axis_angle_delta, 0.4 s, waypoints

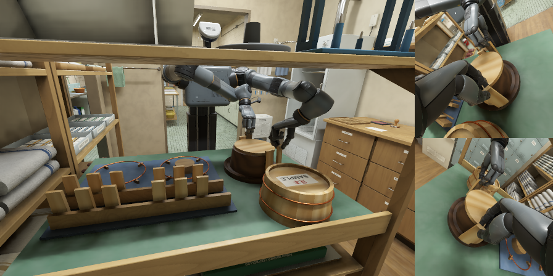R 390 148 954, 3 -2 -100, 98 -18 3, 6, tips 17 35 123, 24 57 124, 6 56 124, -13 42 57. L 600 192 953, -4 -2 -100, 82 57 -5, 6, tips 17 -36 123, 24 -58 125, 6 -58 124, -14 -42 56. Base. Camera 1245 -277 1227, -92 22 -32, 23 97 1

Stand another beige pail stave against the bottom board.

right position: 0.3 0.0 -0.2; rotation: -0.07 0.93 0.37 0.8; gripper: 0.0; thumb: 0.1 1.4 -0.5; index: -0.1 -0.7 -0.2; middle: 0.0 -0.6 -0.3; ring: 0.0 -0.1 0.0
left position: -0.2 -0.1 -0.1; rotation: 0.45 -0.75 0.49 0.5; gripper: 0.0; thumb: 0.2 -1.6 -0.6; index: -0.1 0.8 -0.3; middle: 0.0 0.7 -0.3; ring: 0.0 0.0 0.0
